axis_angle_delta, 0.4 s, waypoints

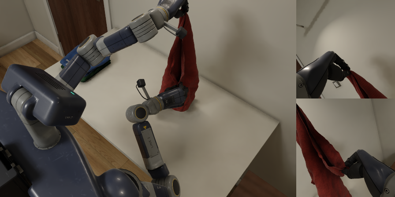R 573 -15 1091, 84 37 -40, 52 -78 35, 0, tips 15 41 125, 22 52 126, 5 50 125, -12 47 122, -27 48 109. L 641 57 1373, 72 14 -68, -66 -13 -74, 0, tips 15 -39 125, 22 -50 126, 7 -49 126, -13 -47 122, -27 -49 109. Base. Camera -44 -444 1897, 46 45 -77, 70 -71 0

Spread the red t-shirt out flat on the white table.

right position: -1.0 -3.6 1.3; rotation: -0.97 -0.01 0.22 11.4; thumb: 0.5 3.6 -2.0; index: -0.3 -2.2 -1.0; middle: 0.0 -1.0 -0.5; ring: 0.0 0.0 0.0; little: 0.0 0.0 0.0
left position: -1.6 1.9 -0.5; rotation: -0.07 0.58 -0.81 4.2; thumb: 0.5 -3.6 -1.9; index: -0.3 2.0 -1.0; middle: -0.2 1.3 -0.7; ring: 0.0 -0.1 0.0; little: 0.0 -0.1 0.0
base: 0.0 0.0 0.0
